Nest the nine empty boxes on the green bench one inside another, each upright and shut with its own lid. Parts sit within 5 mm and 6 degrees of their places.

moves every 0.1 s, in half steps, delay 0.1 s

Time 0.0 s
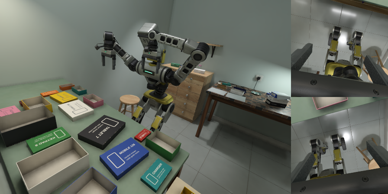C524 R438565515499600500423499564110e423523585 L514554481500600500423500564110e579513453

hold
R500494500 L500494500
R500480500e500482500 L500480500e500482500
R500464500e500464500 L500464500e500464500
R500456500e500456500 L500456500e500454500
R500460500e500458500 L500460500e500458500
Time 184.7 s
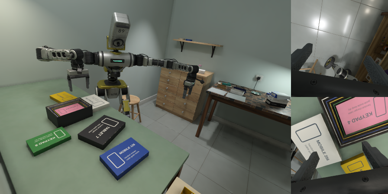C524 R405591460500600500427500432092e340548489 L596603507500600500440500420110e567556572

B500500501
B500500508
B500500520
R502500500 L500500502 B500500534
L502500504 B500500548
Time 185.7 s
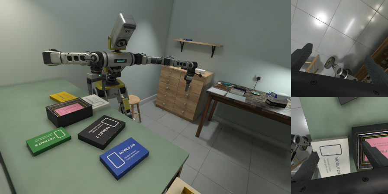C524 R441591456500600500451500413092e370548463 L609603558500600500467500406110e562556612

B500500570
L500500500500498500500 B500500563
B500500553
L500500498500500500500 B500500542
R498500498 B500500529
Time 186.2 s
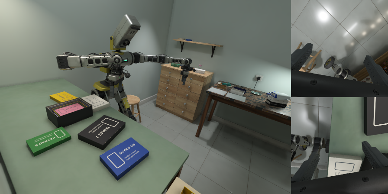C524 R466591459500600500470500405092e393548452 L609603594500600500487500401110e553556635

L500500496 B500500514
R498500498 L500500496 B505500503
B516500499
L502502498 B531500500
B545500501
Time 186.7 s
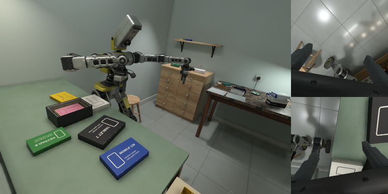C524 R474591456500600500474500404092e404548446 L613603596500600500491500400110e554556637

B555500501
B560500501
B560500501
B557500501
B550500501
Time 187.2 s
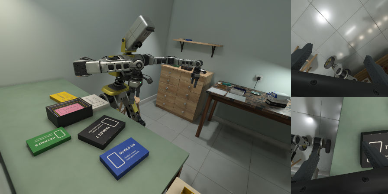C524 R498591440500600500474500403092e425548432 L636603580500600500491500400110e574556623

B540500501
B526500501
B511500500
B501500498
B498500493
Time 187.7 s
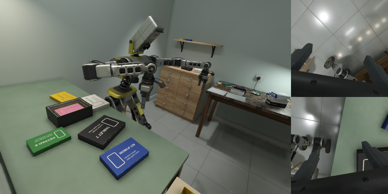C524 R510591431500600500474500403092e440548421 L648603572500600500491500400110e589556612

B499500488
B500500482
B501500477
R498500500 L500500498 B501500472
B501500467
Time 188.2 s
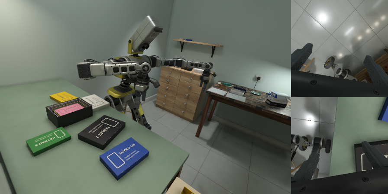C524 R502591429500600500467500406092e431548424 L650603559500600500484500401110e594556604

B500500462
B500500458
B500500453
B500500449
L500500498500502500500 B500500444
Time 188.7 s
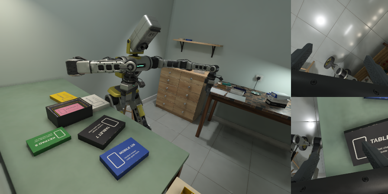C524 R482591427500600500452500412092e411548434 L650603531500600500468500405110e602556584

R498500500 B500500440
B500500436
B500500433
B500500430
R500500500500502500500 L500500498 B500500427
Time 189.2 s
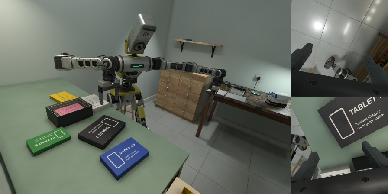C524 R457591429500600500434500424092e391548448 L642603494500600500448500415110e607556560

B500500423
R498500500 B500500421
B500500419
B500500417
B500500415
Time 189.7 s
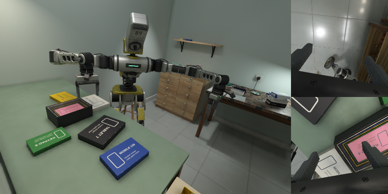C524 R420591442500600500413500450092e363548484 L617603444500600500423500436110e604556515

B500500414
B500500414
B500500413
B500500412
B500500412
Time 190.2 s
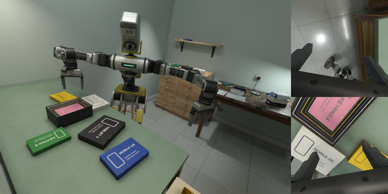C524 R393591463500600500403500477092e351548516 L582603408500600500408500460110e591556484

B500500413
B500500414
B500500414
B500500416
B500500417
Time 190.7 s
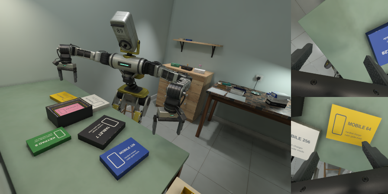C524 R369591498500600500401500513092e349548567 L527603381500600500400500495110e559556445

B500500419
B500500422
B500500425
B500500427
B500500430
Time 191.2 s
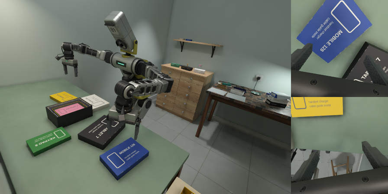C524 R360591531500600500409500541092e360548603 L478603374500600500403500524110e527556426

B500500433
R500500498 B500500437
L502498500 B500500441
B500500445
B500500449
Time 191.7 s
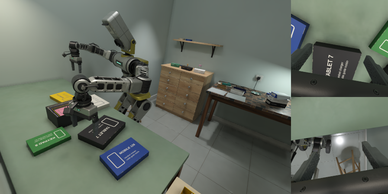C524 R359591559500600500420500561092e376548628 L438603378500600500411500546110e498556418

B500500454
B500500458
B500500463
B500500468
L502502500 B500500473
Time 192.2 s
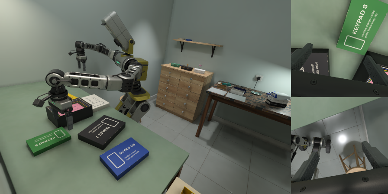C524 R362591575500600500430500571092e388548640 L415603386500600500418500558110e481556417

R500500498 B500500478
B500500483
R500500498500498500500 L502500498 B500500489
B500500494
hold
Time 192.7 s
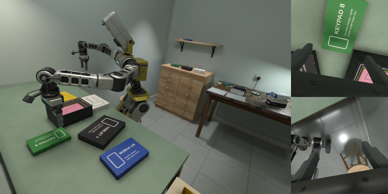C524 R365591583500600500434500575092e395548647 L405603390500600500422500563110e472556417

hold
hold
L497514488
L491530479
L494552483
L497568492
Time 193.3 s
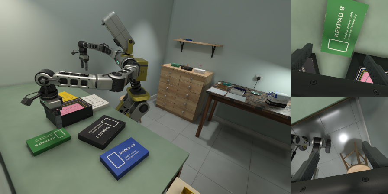C524 R365591583500600500434500575092e395548647 L404607387500600500422500563110e469558417

L500572498
L500566500
L500550500
L500534500
L500516500
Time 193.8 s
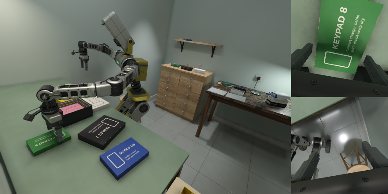C524 R365591583500600500434500575092e395548647 L404623387500600500422500563110e469563417

hold
hold
L500500500500500500485
hold
hold
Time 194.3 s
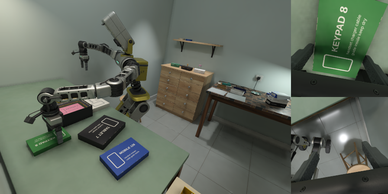C524 R365591583500600500434500575092e395548647 L404625387500600500422500563099e469564418

hold
L500498500
L500492500
L500480500500500500497
L500450500
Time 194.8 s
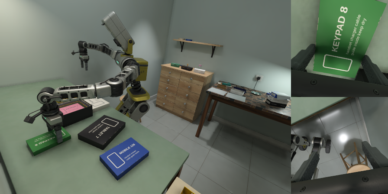C524 R365591583500600500434500575092e395548647 L404623387500600500422500563097e469564417

L500422502
L499406508e506460497
L498406520e506462497
L498432553
L498464585
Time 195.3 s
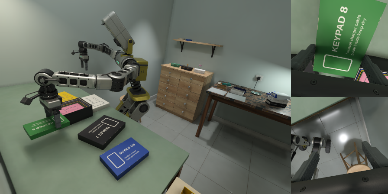C524 R365591583500600500434500575092e395548647 L404602392500600500422500563097e471556417

L498488603
L499498609
L499504609
L497506609502498500500
L497506609e492498501
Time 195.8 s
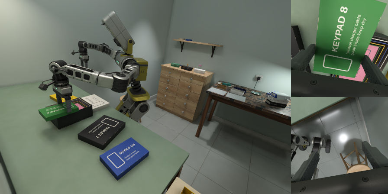C524 R365591583500600500434500575092e395548647 L404600417500600499422501563097e475557416

L496504607e484496500
L498502589
L500502566
L498500536
L499502512
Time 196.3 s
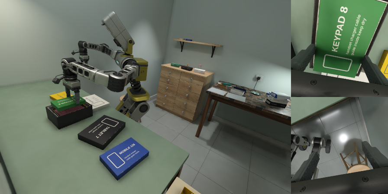C524 R365591583500600500434500575092e395548647 L403601441500600500422500562097e471557417

hold
hold
L500510500504500500496
L500522500506500501509
L500526498506500501500
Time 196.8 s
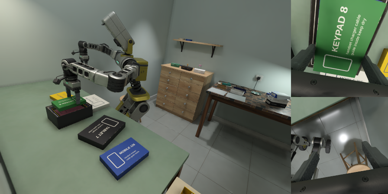C524 R365591583500600500434500575092e395548647 L403603441500600502422499562097e471558417

L500524498506500501500
L498518500504500500509
L500510500504500500509
L502506498502500500509
L502504496500500502509
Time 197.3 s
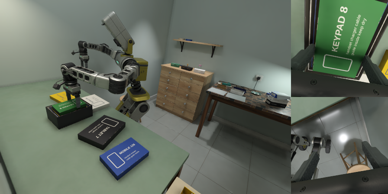C524 R365591583500600500434500575092e395548647 L403608440500600506422496562098e472560416

L500506496500500500509
L500508498500500500500
L500506502500500500509
L498502502
L496500502498500498509
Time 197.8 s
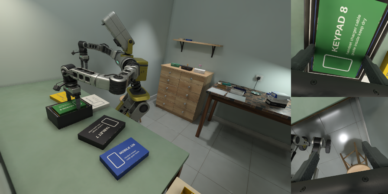C524 R365591583500600500434500575092e395548647 L403609440500600506422496562099e473560416

L496502502496500496500
L498504504496500496500
L500504504496500498509
L500504504496500498500
L502504502496500500500
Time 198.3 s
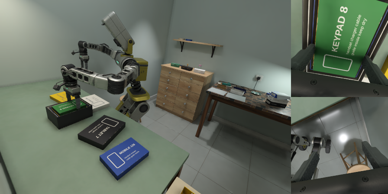C524 R365591583500600500434500575092e395548647 L403610441502600502422500562099e470560417

L500504502496500502500
hold
L500504500498500502500
L500502500500500500510
L500502500500500500506
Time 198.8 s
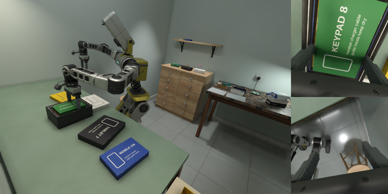C524 R365591583500600500434500575092e395548647 L403610441500600500422500562109e471560417

hold
hold
L500498500
L500488500
L500480500
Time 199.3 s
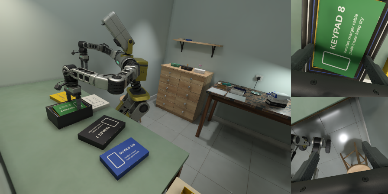C524 R365591583500600500434500575092e395548647 L403610441500600500422500562105e471560417

L502484500
hold
hold
hold
R496504480500492500460 L498482500500502500500
R491506459500482500460 L496468502500508500500
